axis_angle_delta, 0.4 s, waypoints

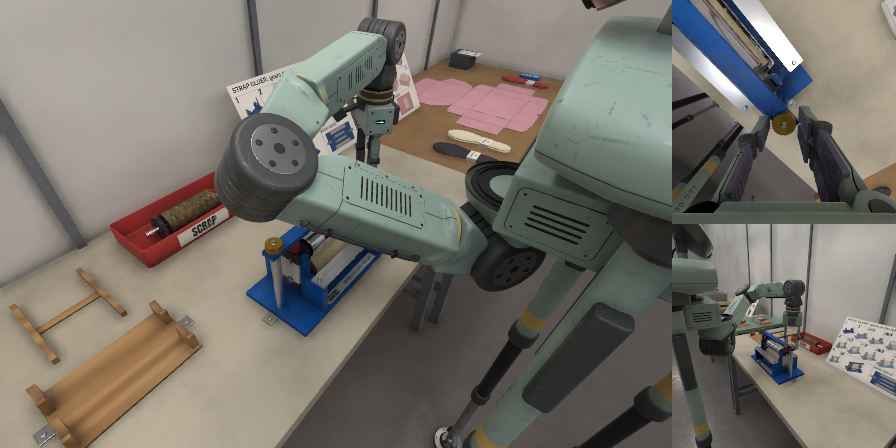R 518 -115 989, 0 0 -100, 75 -67 0, 36. Base. Camera 195 463 1385, 44 -62 -65, -81 -59 3

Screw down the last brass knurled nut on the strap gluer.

position: 0.0 0.0 0.0; rotation: 0.00 0.00 1.00 17.8; gripper: 2.0
base: 0.0 0.0 0.0
